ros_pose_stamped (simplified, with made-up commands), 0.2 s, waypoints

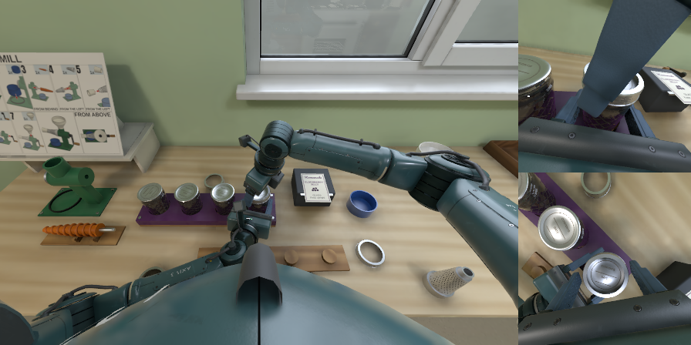R 456 5 114, 12 20 -97, 84 -54 -1, 84. L 458 3 61, 93 -23 -29, -24 -97 -1, 65. Base. Head 0 47. Camera 109 0 563, 68 0 -73, 0 -100 0
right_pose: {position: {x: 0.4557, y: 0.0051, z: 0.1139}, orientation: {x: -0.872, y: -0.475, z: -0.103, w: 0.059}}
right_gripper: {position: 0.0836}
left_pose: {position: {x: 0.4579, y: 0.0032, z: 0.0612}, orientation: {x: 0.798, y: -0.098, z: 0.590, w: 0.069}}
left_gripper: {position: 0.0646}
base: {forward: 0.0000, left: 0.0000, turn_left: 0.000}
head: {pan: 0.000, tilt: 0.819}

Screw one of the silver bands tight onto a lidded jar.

right_pose: {position: {x: 0.4560, y: 0.0052, z: 0.1148}, orientation: {x: -0.878, y: -0.478, z: -0.033, w: 0.020}}
left_pose: {position: {x: 0.4580, y: 0.0033, z: 0.0613}, orientation: {x: 0.798, y: -0.099, z: 0.591, w: 0.068}}
left_gripper: {position: 0.0549}
base: {forward: 0.0001, left: 0.0000, turn_left: 0.000}
head: {pan: 0.002, tilt: 0.818}
